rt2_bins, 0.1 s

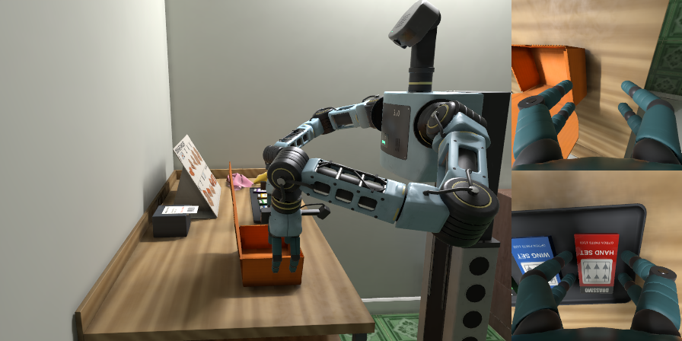R 431 -290 18, 0 0 -100, 3 100 0, 66, tips 19 -41 131, 19 41 131, -19 41 131, -19 -41 131. L 465 297 130, 1 -38 -93, -3 93 -38, 66, tips 19 41 131, 19 -41 131, -19 -41 131, -19 41 131. Base. Camera 547 1083 490, -3 -98 -22, -100 3 -1

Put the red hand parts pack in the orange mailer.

0 128 128 128 128 128 128 127 128 128 128 128 128 128 128 128 128 128 128 128 128 128 128 128 128 128 101 128 128 128 128 128 128 128 128 128 128 128 128 128 128 128
